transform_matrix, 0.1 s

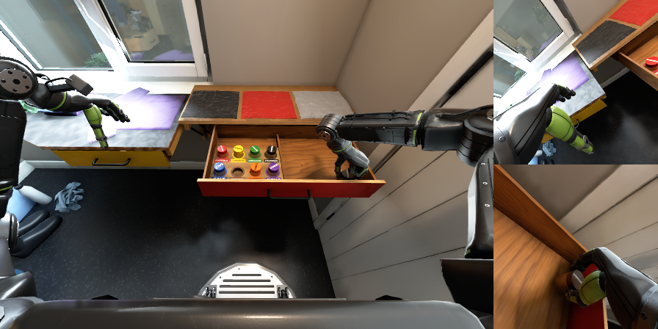R 460 -369 51, -22 -7 -97, -12 -99 10, 33, tips 15 21 124, 24 68 125, 6 69 125, -10 40 59, -21 40 53. L 480 382 239, 0 0 -100, -100 0 0, 96, tips 15 12 123, 21 -106 124, 4 -106 125, -13 -107 122, -28 -104 102. Base. Head 0 50. Camera 99 1 542, 64 0 -77, 0 -100 0
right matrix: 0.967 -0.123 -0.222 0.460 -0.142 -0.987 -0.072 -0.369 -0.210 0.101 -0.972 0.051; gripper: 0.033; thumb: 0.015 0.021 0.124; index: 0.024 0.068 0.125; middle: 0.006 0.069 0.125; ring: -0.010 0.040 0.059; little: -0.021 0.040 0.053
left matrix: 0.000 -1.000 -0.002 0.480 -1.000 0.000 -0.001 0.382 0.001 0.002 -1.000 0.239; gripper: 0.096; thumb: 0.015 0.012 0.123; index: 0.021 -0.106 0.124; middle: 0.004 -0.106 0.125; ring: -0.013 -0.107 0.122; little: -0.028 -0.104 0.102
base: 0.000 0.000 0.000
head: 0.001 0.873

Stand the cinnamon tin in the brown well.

right matrix: 0.967 -0.123 -0.221 0.464 -0.142 -0.987 -0.072 -0.361 -0.210 0.101 -0.973 0.072; gripper: 0.018; thumb: 0.017 0.038 0.121; index: 0.023 0.059 0.123; middle: 0.006 0.059 0.122; ring: -0.010 0.041 0.057; little: -0.021 0.041 0.051
left matrix: 0.000 -1.000 -0.001 0.480 -1.000 0.000 -0.001 0.383 0.001 0.001 -1.000 0.239
head: 0.004 0.872
